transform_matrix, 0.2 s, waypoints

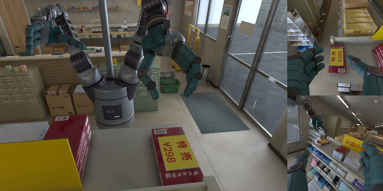R 434 -189 306, 84 52 -14, 54 -80 26, 202, tips 0 -119 232, 37 116 235, 0 116 235, -37 116 235. L 816 280 240, 73 9 -68, 4 -100 -9, 89, tips 0 60 232, 37 -57 234, 0 -57 234, -37 -57 234. Camera 1327 129 534, -85 9 -52, 11 99 -1
right matrix: -0.022 0.536 0.844 0.434 0.296 -0.803 0.517 -0.189 0.955 0.261 -0.141 0.306; gripper: 0.202; thumb: 0.000 -0.119 0.232; index: 0.037 0.116 0.235; middle: 0.000 0.116 0.235; ring: -0.037 0.116 0.235
left matrix: 0.682 0.041 0.730 0.816 -0.037 -0.995 0.090 0.280 0.730 -0.088 -0.678 0.240; gripper: 0.089; thumb: 0.000 0.060 0.232; index: 0.037 -0.057 0.234; middle: 0.000 -0.057 0.234; ring: -0.037 -0.057 0.234

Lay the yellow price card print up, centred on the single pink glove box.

right matrix: -0.023 0.532 0.847 0.434 0.296 -0.805 0.514 -0.189 0.955 0.262 -0.139 0.306
left matrix: 0.611 0.050 0.790 0.803 -0.044 -0.994 0.097 0.278 0.790 -0.094 -0.605 0.248; gripper: 0.090; middle: 0.000 -0.058 0.234; ring: -0.037 -0.058 0.234
